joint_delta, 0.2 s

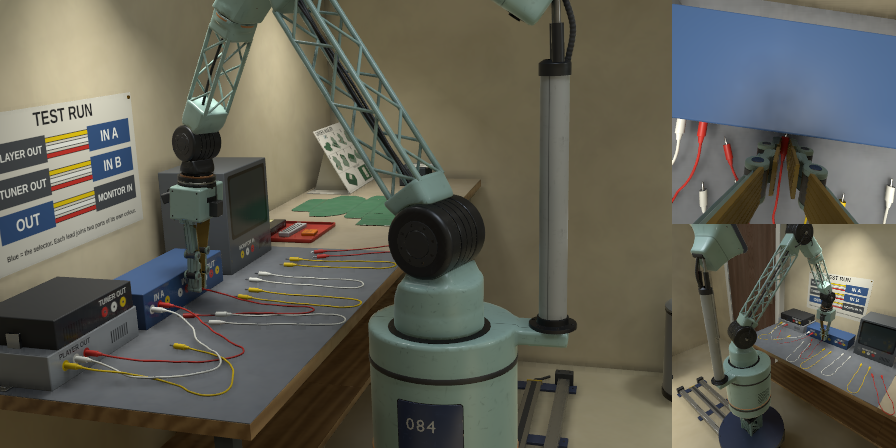R joints 110 30 120 4 25 -23, -187 -632 859, 0 -9 -100, -100 2 0, 10. Torso joints 16. Base. Camera 1545 311 1434, -92 -31 -23, -31 95 -5

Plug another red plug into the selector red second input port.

R498505489501500501490 B500500500
